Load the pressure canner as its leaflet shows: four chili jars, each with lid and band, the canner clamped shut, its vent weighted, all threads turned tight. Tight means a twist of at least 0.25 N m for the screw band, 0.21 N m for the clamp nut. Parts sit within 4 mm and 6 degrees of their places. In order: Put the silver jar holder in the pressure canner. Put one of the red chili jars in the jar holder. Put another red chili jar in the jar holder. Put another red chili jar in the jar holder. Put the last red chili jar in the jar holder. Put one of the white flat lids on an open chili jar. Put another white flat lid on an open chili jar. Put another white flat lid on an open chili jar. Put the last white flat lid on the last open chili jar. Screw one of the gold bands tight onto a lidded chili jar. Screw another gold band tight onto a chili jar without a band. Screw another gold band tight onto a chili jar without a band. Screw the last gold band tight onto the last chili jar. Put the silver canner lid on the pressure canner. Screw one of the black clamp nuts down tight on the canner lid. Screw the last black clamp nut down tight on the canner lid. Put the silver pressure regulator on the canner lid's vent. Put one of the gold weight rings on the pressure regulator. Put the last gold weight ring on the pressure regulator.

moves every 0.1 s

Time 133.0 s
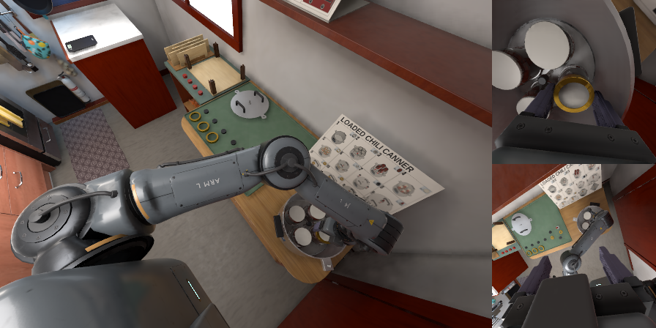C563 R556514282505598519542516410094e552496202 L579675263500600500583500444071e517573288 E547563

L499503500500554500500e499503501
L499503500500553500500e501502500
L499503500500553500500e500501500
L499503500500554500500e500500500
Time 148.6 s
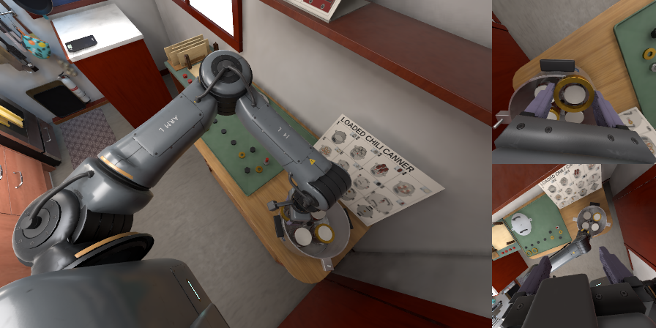C563 R556514282504598519542516410094e552496202 L543654277499600500501500600071e490557324 E547563

L536508455500478499500e540505462
L532517459500480499500e535508462
L524522469500484499500e526516470
L514524482500491499500e515518482
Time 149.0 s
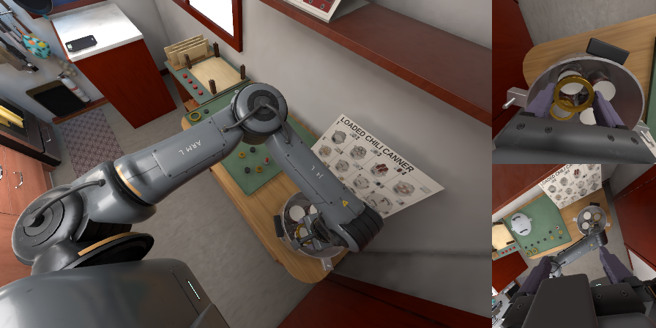C563 R556515282505598519542515410094e552496202 L555661262500600500476500597071e506562307 E547563

L506520494500496500500
L502513499
L500506500
hold
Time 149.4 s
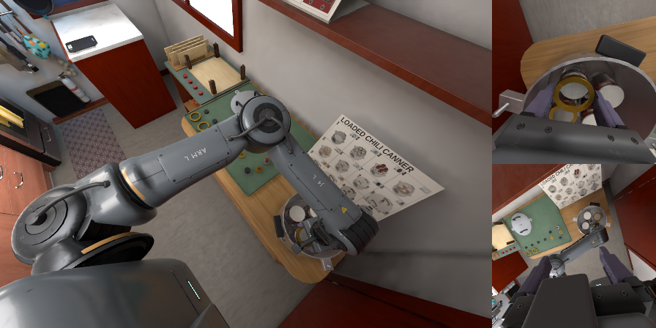C563 R556515282505598519542516410094e552496202 L557667260500600500472500596071e508566305 E547563

hold
hold
L500508500
L500517500
L500517500
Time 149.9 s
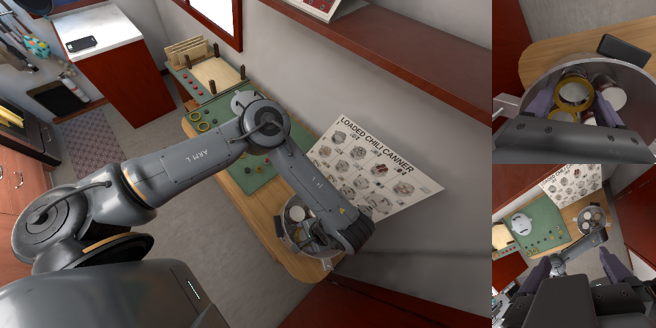C563 R556515282504598519542516410094e552496202 L557671260499600500472500596071e509569304 E547563

L500512500
L500509500
L500507500
hold
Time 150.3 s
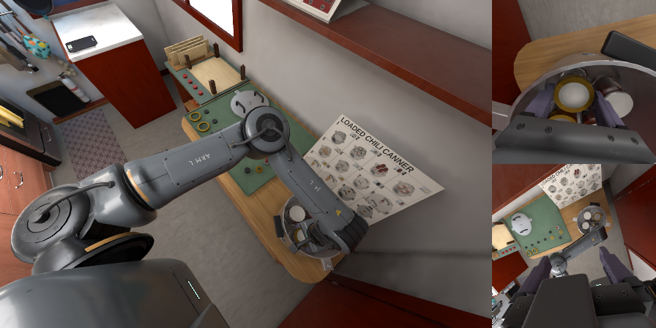C563 R556515282504598519542516410094e552496202 L557675260500600500472500596071e509572304 E547563

hold
L499503500499510500500
L499503500499522500500e502492498
L499503500500534500500
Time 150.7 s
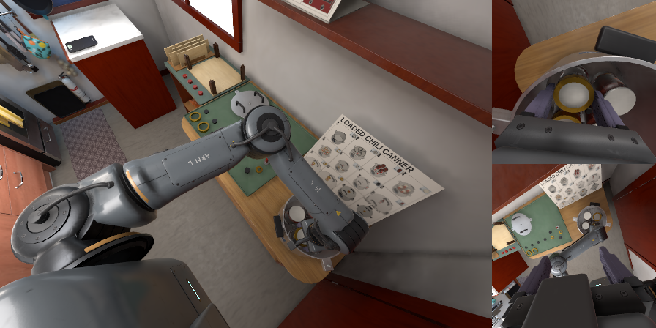C563 R556515282505598519542516410094e552496201 L557675260500600500488500599071e509570303 E547563

L499503500500544500500
L499503500499550500500e504484492
L499503500499552500500
L499503500500553500500e503491493
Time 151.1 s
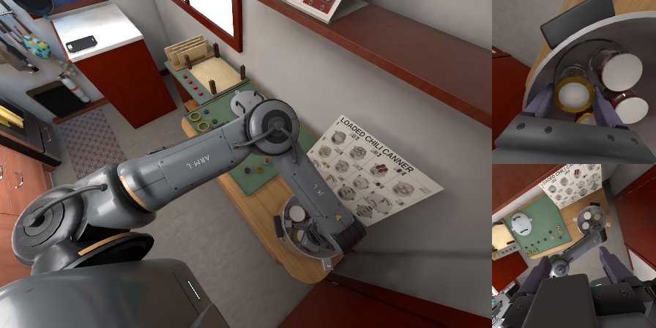C563 R556515282504598519542516410094e552496201 L557675260500600500548500588071e511563300 E547563

L499503499500554500500e501498498
L499503499500554500500e501501498
L499503500500554500500e501501498
L499503500500554500500e501501498
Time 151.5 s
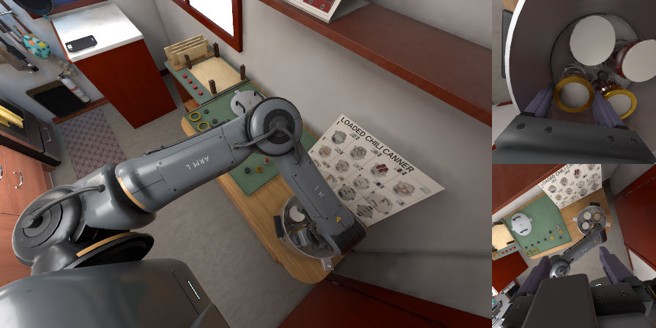C563 R556515282505598519542516410094e552496201 L557675260500600500599500515071e511561299 E547563

L499503500500553500500e500501500
L498503500500553500500e500502500
L498503500500554500500e500502500
L499503500500554500500e500502501
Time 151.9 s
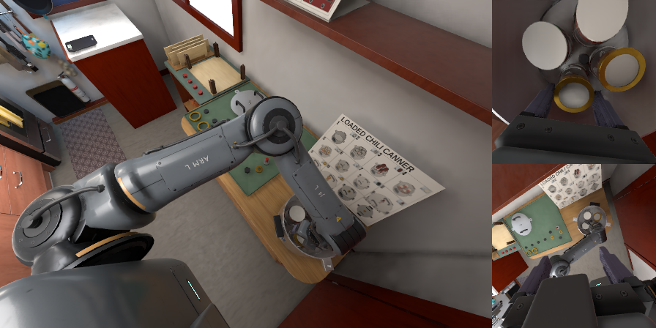C563 R556514282504598519542516410094e552496201 L557675260500600500579500439071e511561299 E547563

L499503500500554500500e500504501
L499503500500553500500e501500498
L499503500500553500500e501500498
L499503501500553500500e500503501
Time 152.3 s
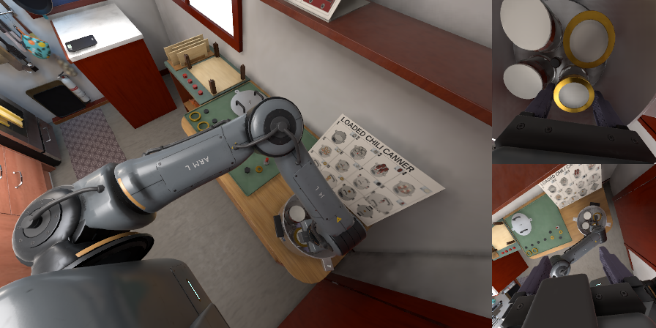C563 R556514282505598519542516410094e552496201 L557675260500600500511500401071e511561299 E547563

L499503501500554500500e500503501
L499503501500554500500e500500500
L499503500500554500500e500503500
L499503500500554500500e499505503
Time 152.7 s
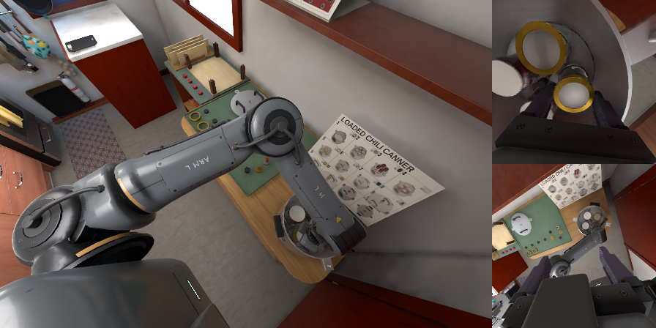C563 R556514282505598519542516410094e552496202 L557675260500600500443500418071e511561299 E547563

L499503500500553500500e500501501
L499502500500553500500e500500501
L499502500500553500500e500501500
L499502501500550500500e500500500
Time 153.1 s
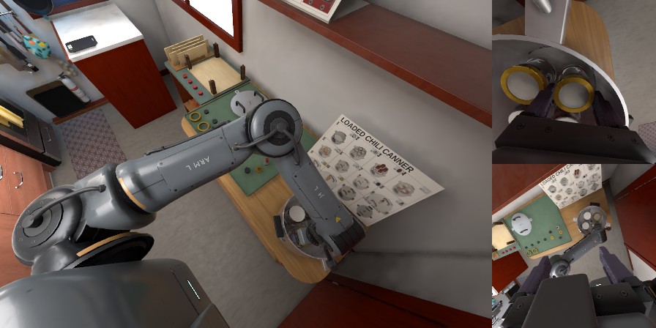C563 R556515282505598519542516410094e551496201 L556676260500600500400500494071e511562299 E547563

L499502501500545500500
L500502501500534500500
L500502500500523500500
L500502500500512500500
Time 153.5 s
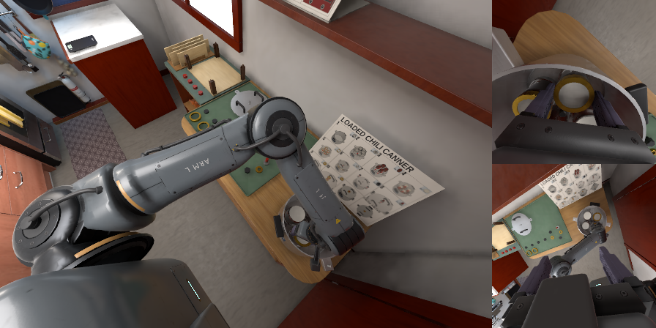C563 R556515282505598519542516410094e552496201 L556676260500600500411500545071e512559297 E547563

hold
hold
L500502500500501500510
L500502500500501500506
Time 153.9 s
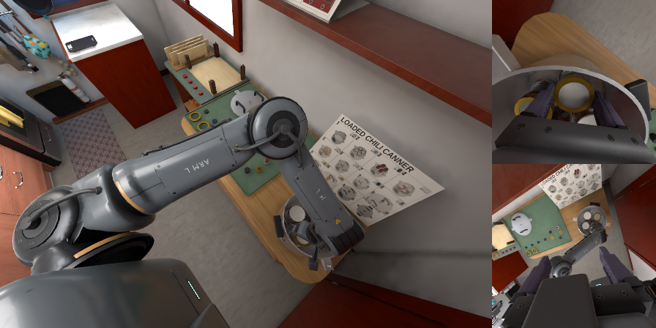C563 R556515282504598519542516410094e552496201 L556676260500600500413500548071e512558297 E547563

hold
hold
hold
hold
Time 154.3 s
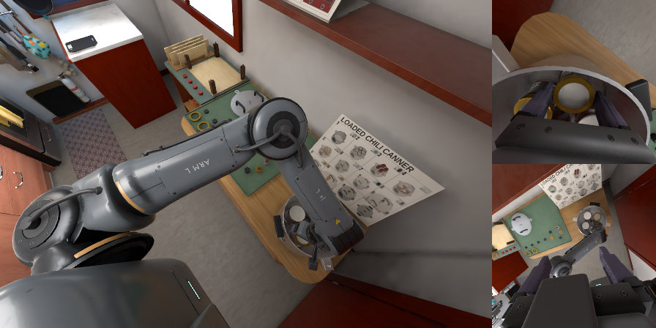C563 R556515282504598519542516410094e552496201 L556676260500600500413500549077e512559297 E547563

L500499500500499500500
L500496500500494500500
L500492500500488500500
L501491500500480500500
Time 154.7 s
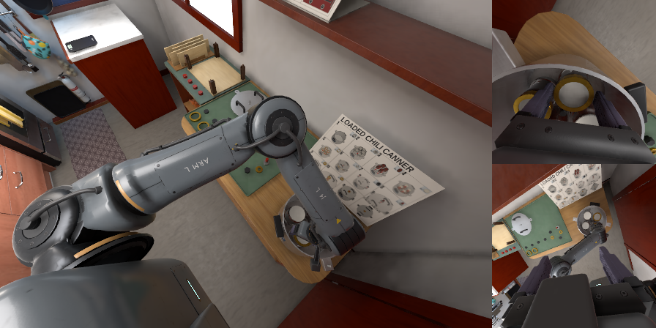C563 R556515282504598519542516410094e552496201 L556675260500600500408500540077e512558298 E547563

L500493500500473500500
L500496500500474500500
L500498500500479500500
L500499500500488500500
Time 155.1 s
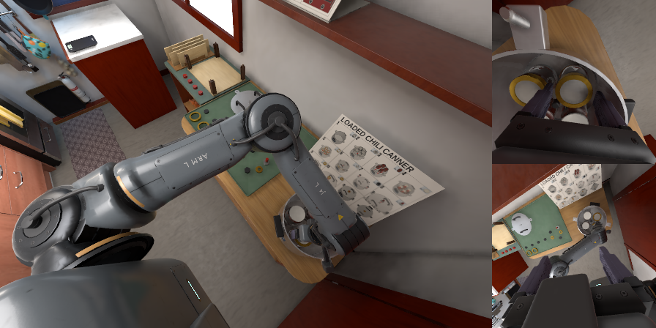C563 R556515282504598519542516410094e552496201 L557672260500600500400500504077e511560300 E547563

L500500500500496500500
L500500500
hold
L500500500500499500478
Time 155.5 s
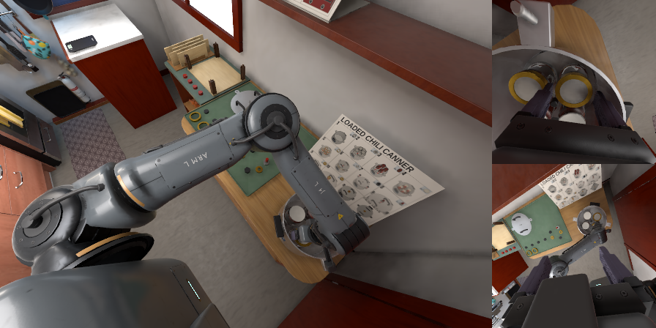C563 R556515282504598519542516410094e552496201 L557672260500600500400500500077e510561301 E547563

L500500500500491500500
L500500500500481500500
L500500500500469500500
L500500500500459500500
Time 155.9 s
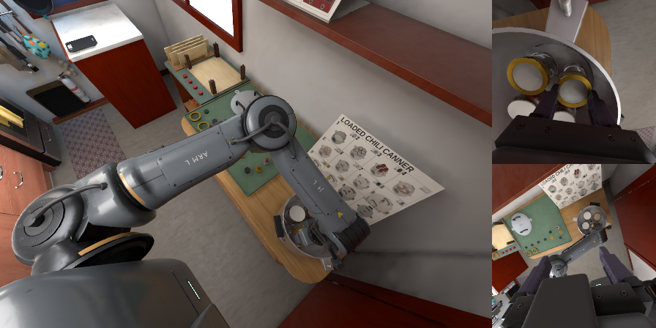C563 R556515282504598519542516410094e552496201 L556672260500600500404500472055e510563302 E547563

L500500500500453500500
L500500500500450500500
L500500500500450500500
L500501500500450500500
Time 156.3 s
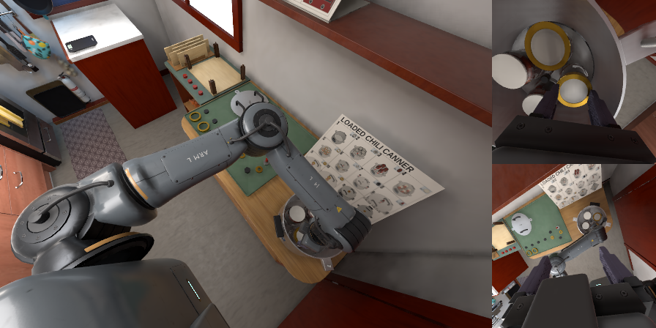C563 R556515282504598519542516410094e552496201 L557672260500600500457500410055e508571305 E547563

L500501500500450500500
L500500500500450501500e500510500
L500500500500449501500e502501498
L500500499501449500500e499501500
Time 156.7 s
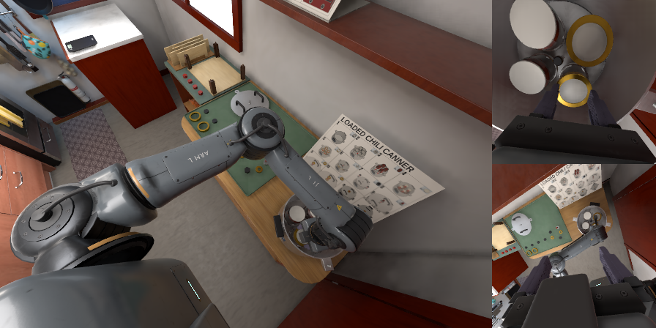C563 R556514282504598519542516410094e552496201 L557672260500600500524500403055e507575306 E547563

L500500500501450500500e499499500
L500500500500450500500e500501500
L500500500500453500500e500499500
L499500500500457500500
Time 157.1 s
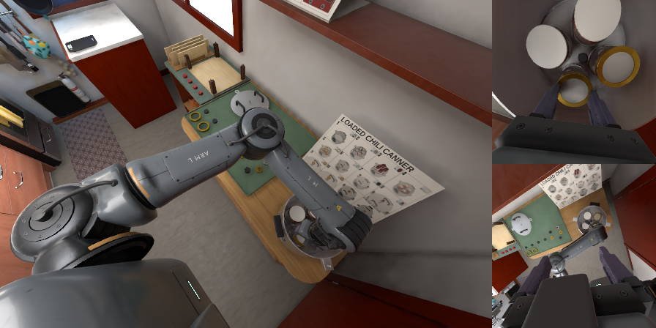C563 R556515282504598519542516410094e552496201 L556672260500600500588500452055e507575306 E547563

L500500500500466500500e500501500
L500501500500476500500e501494499
L500503500500488500500
L499507500500498500500
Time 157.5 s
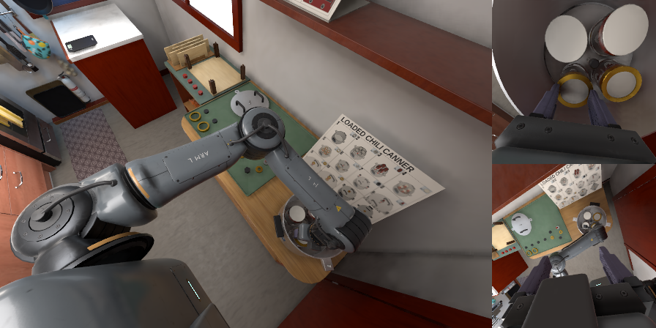C563 R556514282504598519542516410094e552496201 L556673260500600500598500480055e507574306 E547563

L499506500500510500500
L499505500500521500500
L499507500500534500500e503491496
L498508500500544500500e505492495
